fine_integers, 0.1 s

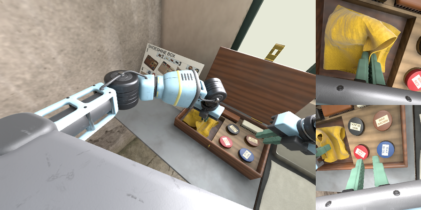R 442 -254 184, 24 18 -95, -31 -92 -25, 18. L 543 -82 70, 14 -13 -98, -37 -92 7, 3. Base. Head 20 50. Camera 159 26 562, 60 22 -77, 34 -94 0
44215,-25386,18441,-28563,5075,-3114,1760,54276,-8190,7037,29730,-5688,2556,304,0,0,0,3489,8730

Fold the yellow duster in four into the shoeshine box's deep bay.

44193,-25537,18439,-28554,5078,-3072,1760,53752,-9478,5139,30090,-5676,2730,505,-3,1,1,3496,8730
